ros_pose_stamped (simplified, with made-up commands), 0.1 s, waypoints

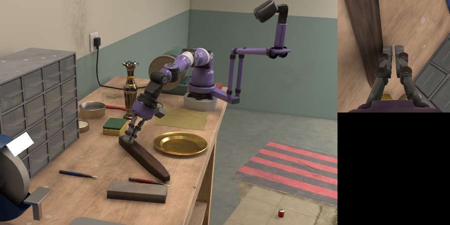R 487 292 59, 52 5 -85, 85 1 52, 4. Camera 985 1303 555, -50 -79 -34, -85 52 4
pose: {position: {x: 0.4871, y: 0.2916, z: 0.0595}, orientation: {x: 0.672, y: 0.689, z: 0.207, w: 0.174}}
gripper: {position: 0.0040}

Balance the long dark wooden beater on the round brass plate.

pose: {position: {x: 0.4686, y: 0.3099, z: 0.0648}, orientation: {x: 0.674, y: 0.703, z: 0.213, w: 0.077}}
gripper: {position: 0.0465}
